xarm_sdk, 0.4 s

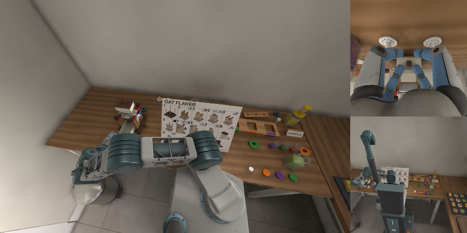R 271 548 53, 66 0 -75, 52 71 47, 40, tips 0 -30 157, 30 0 157, 0 29 157, -29 0 157. Base. Head 10 55. Camera 11 176 766, 56 10 -82, 17 -98 0
arm.set_servo_cartesian([270.7, 548.3, 52.7, 147.9, 28.0, 127.2])
arm.set_gripper_position(210)
arm.move_thumb(0.0, -29.7, 157.3)
arm.move_index(29.6, 0.0, 157.3)
arm.move_middle(0.0, 28.9, 157.0)
arm.move_ring(-29.0, 0.0, 157.4)
base.move(0.0, 0.0, 0.0)
head.move(10.0, 55.0)

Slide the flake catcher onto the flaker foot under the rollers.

arm.set_servo_cartesian([306.8, 548.2, 45.9, 147.2, 28.0, 126.7])
arm.set_gripper_position(209)
arm.move_thumb(0.0, -29.9, 156.9)
arm.move_index(29.5, 0.0, 157.4)
arm.move_middle(0.0, 28.7, 157.1)
arm.move_ring(-29.2, 0.0, 157.2)
base.move(-0.1, 0.0, 0.0)
